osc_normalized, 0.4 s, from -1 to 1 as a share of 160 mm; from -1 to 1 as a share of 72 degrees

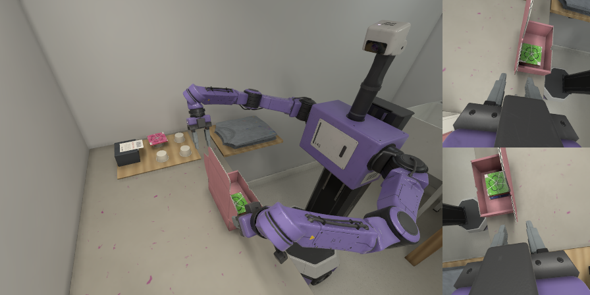R 648 -210 1037, 0 46 -89, 100 -1 0, 42. L 648 165 1023, 0 -64 -77, -100 0 1, 42. Base. Camera 864 459 1562, -33 -72 -61, -92 39 3

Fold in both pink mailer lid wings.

[-0.011, 0.155, -0.298, -0.001, 0.000, -0.008, 0.10, -0.003, -0.201, -0.252, -0.001, 0.000, -0.006, 0.10, 0.000, 0.000, 0.000]
